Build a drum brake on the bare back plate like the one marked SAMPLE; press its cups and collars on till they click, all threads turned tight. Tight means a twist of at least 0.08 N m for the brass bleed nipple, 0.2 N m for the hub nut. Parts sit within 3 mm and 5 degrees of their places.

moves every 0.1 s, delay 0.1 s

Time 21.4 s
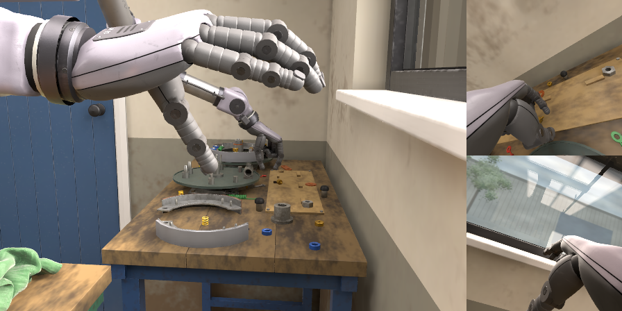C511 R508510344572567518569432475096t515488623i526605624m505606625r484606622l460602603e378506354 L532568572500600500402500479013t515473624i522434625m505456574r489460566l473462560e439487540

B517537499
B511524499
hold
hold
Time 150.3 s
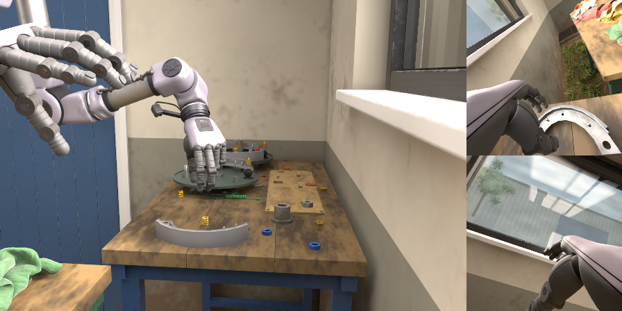C511 R464510360572567518569432475096t515488623i526605624m505606625r484606622l460602603e334506370 L482559470501600501472499596054t515488624i524419626m505418625r489460566l473462559e400520491

L499519477500531501500
L500521484500526500500
L499516491500517500500
L499506497500507500500
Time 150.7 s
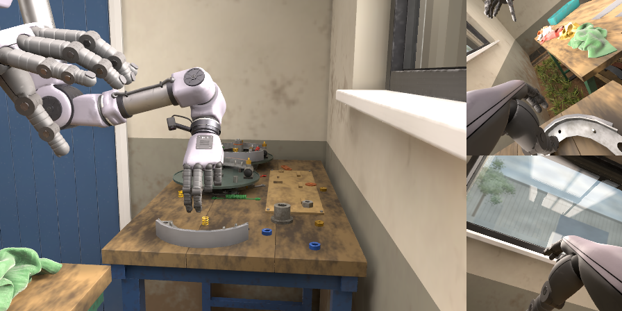C511 R464510360572567518569432475096t515488623i526605624m505606625r484606622l460602603e334506370 L482567461500600500513500599054t515488624i524419626m505418625r489460566l473462559e409518482

hold
L500500500
L500502500
L500518501
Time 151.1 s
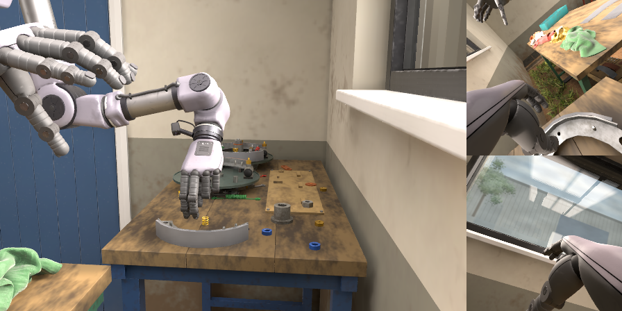C511 R464510360572567518569432475096t515488623i526605624m505606625r484606622l460602603e334506370 L482568461500600500516500599054t515488624i524419626m505418625r489460566l473462559e409518482

L499538503
L499540503500501500500
L500529502
L501514500
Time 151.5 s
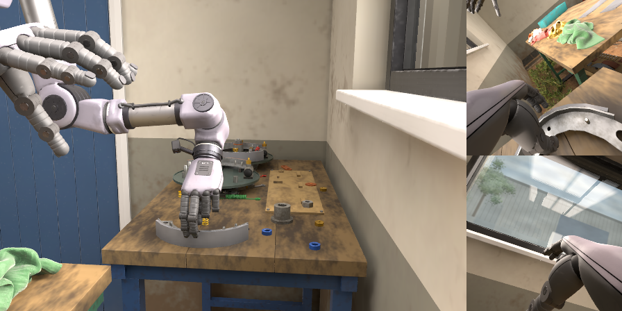C511 R464510360572567518569432475096t515488623i526605624m505606625r484606622l460602603e334506370 L481581461500600500516500599054t515488624i524419626m505418625r489460566l473462559e411518483

hold
hold
hold
Lt500497500i500503500m500503500
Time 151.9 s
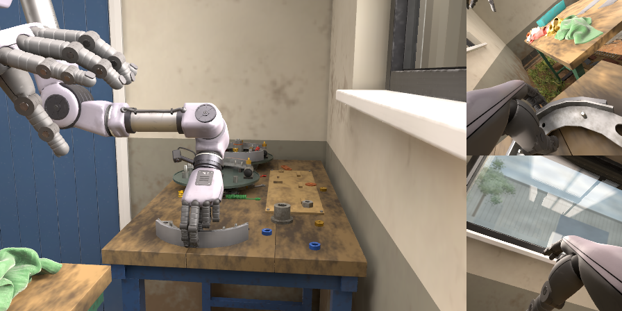C511 R464510360572567518569432475096t515488623i526605624m505606625r484606622l460602603e334506370 L482583461500600500516500599054t515488624i524419626m505419625r489460566l473462559e411518483

Lt500495500i500505500m500505500
Lt500495500i500505500m500505500
Lt500496500i499506500m500505500
Lt500496500i499506499m500505500
Li499507499m500505500
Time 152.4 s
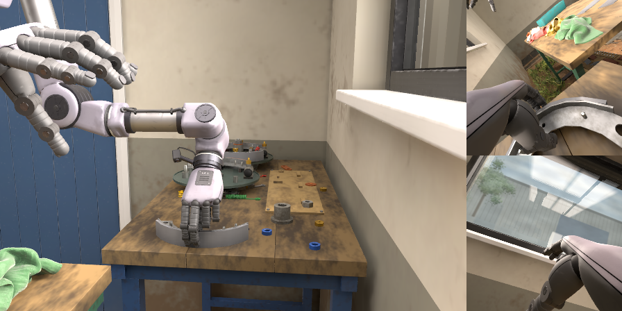C511 R464510360572567518569432475096t515488623i526605624m505606625r484606622l460602603e334506370 L481583461500600500516500599042t515482624i523426626m505425625r489460566l473462559e411518483

Lt500496500i499506500m500505500
Lt500501500i500499500m500505500
Lt500490498i500503499m500504498r500500499
Lt501477494i499510497m500509496r500500497l500500498
Lt503466490i499516496m500515494
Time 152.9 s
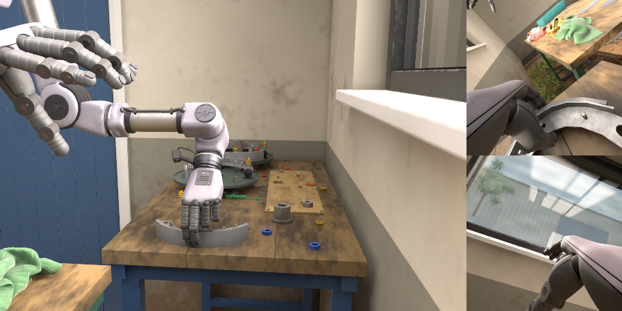C511 R464510360572567518569432475096t515488623i526605624m505606625r484606622l460602603e334506370 L481583461500600500516500599036t515480624i523430625m505429625r489460566l473462559e411518483

L500500500t503468490i499516496r500500497l500500497
L500496502t503467489i499518495m500517494r500500497
L500485506r500500497l500500498
L501476518r500500497l500500498
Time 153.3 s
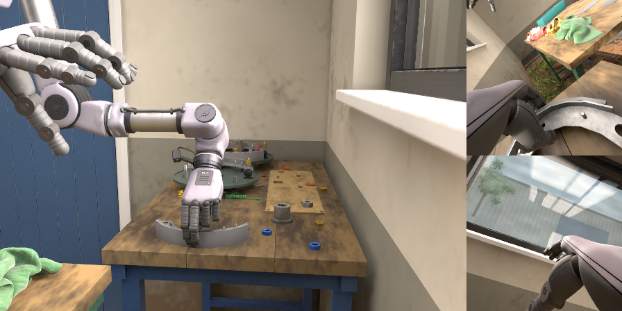C511 R464510360572567518569432475096t515488623i526605624m505606625r484606622l460602603e334506370 L481582462500600500516500599034t515478624i523430625m505429625r489460561l473462556e410518484

L502474536
L502476552t504467489r500499497l500499498
L502479561
L502481563
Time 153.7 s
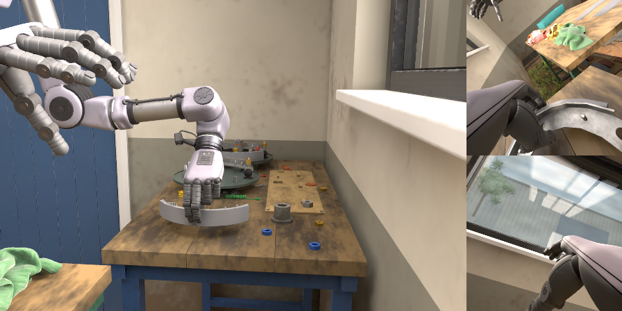C511 R464510360572567518569432475096t515488623i526605624m505606625r484606622l460602603e334506370 L482572478501600500516500599034t514479624i522431625m505430625r488459558l473462553e409517502

L502483562r500499499l500499498
L502484560
L501485562
L501486563500501501500
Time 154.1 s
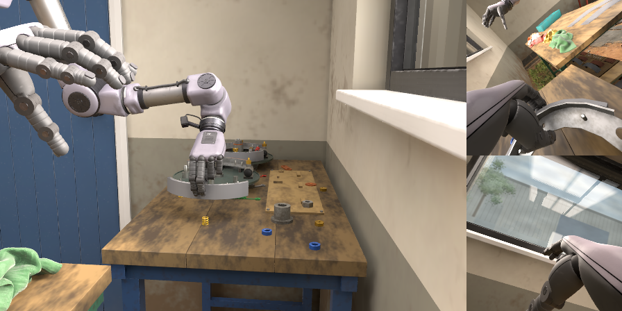C511 R464510360572567519569432475096t515488623i526605624m505606625r484606622l460602603e334506370 L482566503501600500516500599033t514479624i522431625m505430625r488458557l472461551e410509526

L501487563
L503488561
L502489561
L502493558
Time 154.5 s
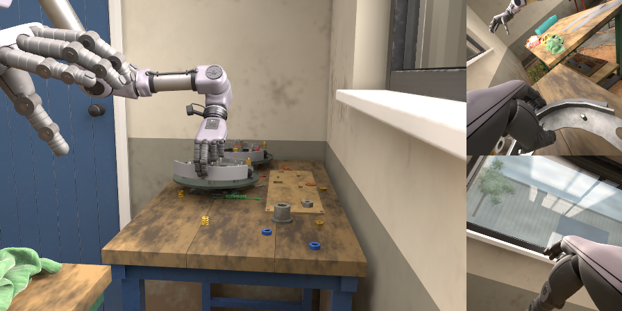C511 R464510360572567519569432475096t515488623i526605624m505606625r484606622l460602603e334506370 L483561529500600500517501599033t514479624i522431625m505430625r488458556l472461551e413498542

L501501551t505467489r500499499l500499499
L501505536
L500504518
hold
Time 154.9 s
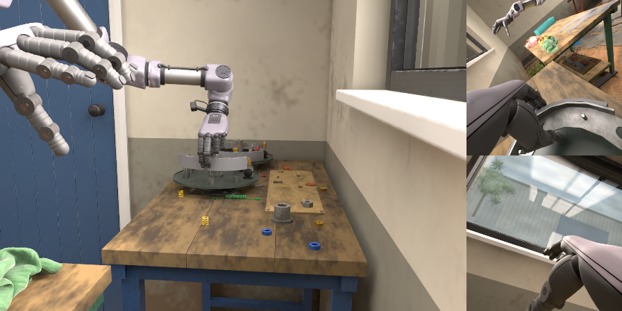C511 R464510360572567518569432475096t515488623i526605624m505606625r484606622l460602603e334506370 L483562547500600499517501599033t515479624i522431625m505430625r488457556l472460551e418494545

hold
hold
L501500500
L501502500502501500500
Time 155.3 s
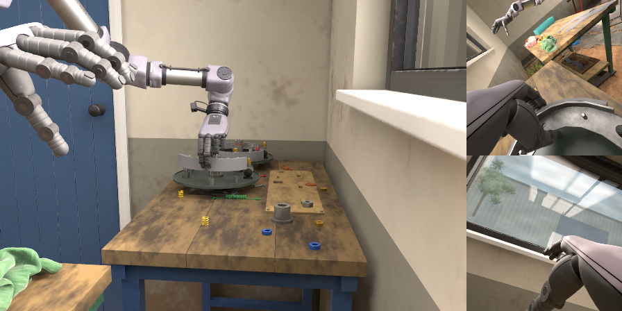C511 R464510360572567518569432475096t515488623i526605624m505606625r484606622l460602603e334506370 L483562548500600500517500599033t515479624i522431625m505430625r488457556l472460550e419494545

L502503500
L502504500
L501504501
L501504501501500499500
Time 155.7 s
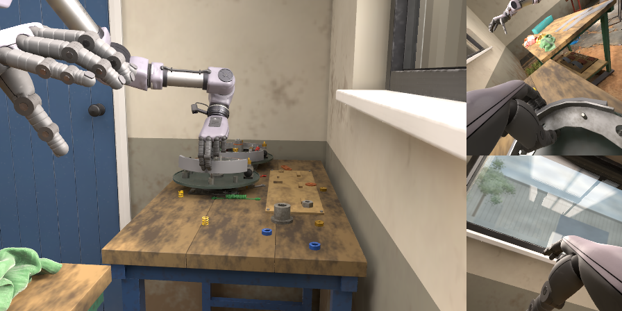C511 R464510360572567518569432475096t515488623i526605624m505606625r484606622l460602603e334506370 L483564548499600501518499598033t515479624i522431625m505430625r488457556l472460550e420494543

L501504501
L500504500
L500504500
L500504500
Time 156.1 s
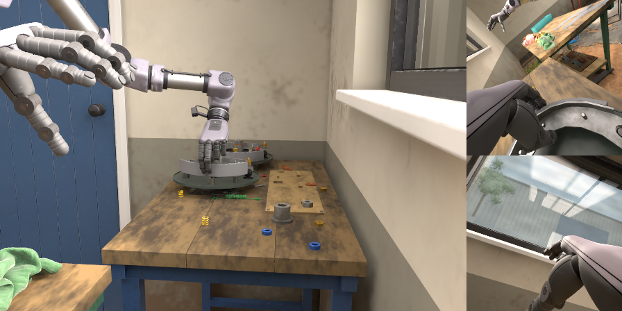C511 R464510360572567518569432475096t515488623i526605624m505606625r484606622l460602603e334506370 L483567548500600502518498598033t515479624i522431625m505430625r488457556l472460550e420495542

L501504501
L501503501
L501503501
L500504500
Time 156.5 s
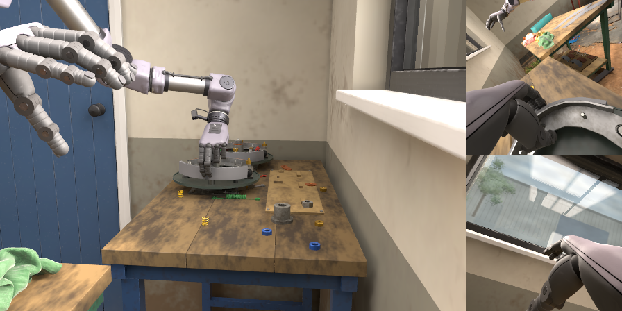C511 R464510360572567518569432475096t515488623i526605624m505606625r484606622l460602603e334506370 L483569548500600502518498598033t515479624i522431625m505430625r488457556l472460550e422496541

L501504500
L500504500
L501504500
L501504501
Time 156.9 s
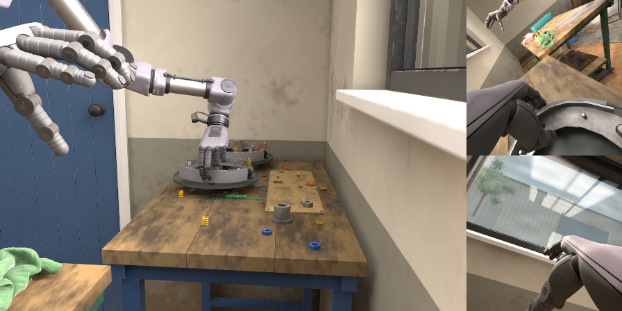C511 R464510360572567518569432475096t515488623i526605624m505606625r484606622l460602603e334506370 L483571548500600502518498598033t516479624i522431625m505430625r488457556l472460550e423496539

L501503501
hold
L500500500
hold
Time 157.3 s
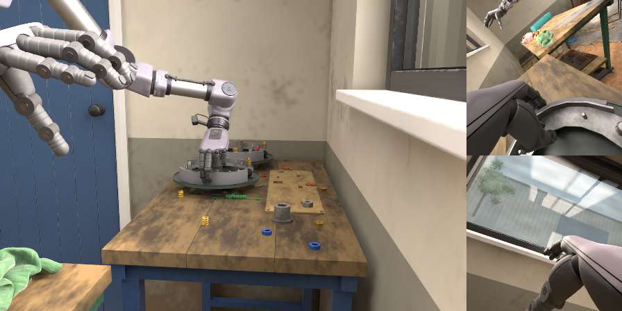C511 R464510360572567518569432475096t515488623i526605624m505606625r484606622l460602603e334506370 L484572548500600502518498598033t516479624i522431625m505430625r488457556l472460550e424497539

hold
L500498500
hold
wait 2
L501500501t502476493i499512497m500511496
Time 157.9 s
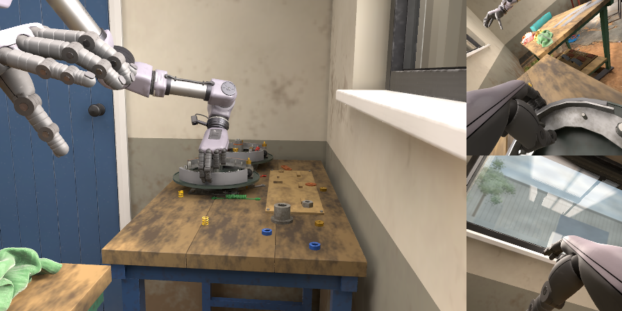C511 R464510360572567518569432475096t515488623i526605624m505606625r484606622l460602603e334506370 L483572548500600502518498598033t516479624i522431625m505430625r488457556l472460550e423497539

L501501501t500493499i500503499m500503499
Lt500501500i500499500m500499500
L500501500
Lt500501500
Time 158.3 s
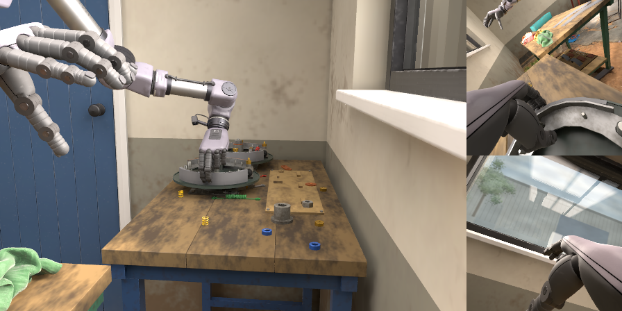C511 R464510360572567518569432475096t515488623i526605624m505606625r484606622l460602603e334506370 L484572548500600502518498598037t515480624i523429625m505428625r488457556l472460550e424497538

Li500499500m500499500
Lt500503500i500497500m500497500
Lt500506500i501493500m500493500r500501503l500501503
Lt500508500i501491500m500491500r500501505l500501504
Lt500505500m500494500r500501505l500501505
